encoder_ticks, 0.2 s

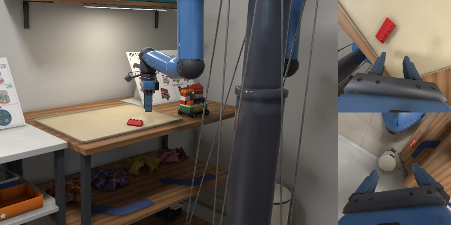R joints 20 -14 122 0 -108 0, 325 -303 135, 0 0 -100, 34 94 0, 94. L joints 10 -14 111 1 -97 -111, 341 259 72, 0 -2 -100, 98 -20 0, 48. Torso joints 835. Base. Camera -1282 786 487, 90 -35 -25, -35 -94 4
2272,1886,3433,2049,823,2048,94,2163,1885,3306,2058,949,779,48,835,0,0,2048

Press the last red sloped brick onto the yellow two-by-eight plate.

2272,1886,3433,2049,823,2048,94,2257,1874,3282,2050,985,496,48,835,0,0,2048
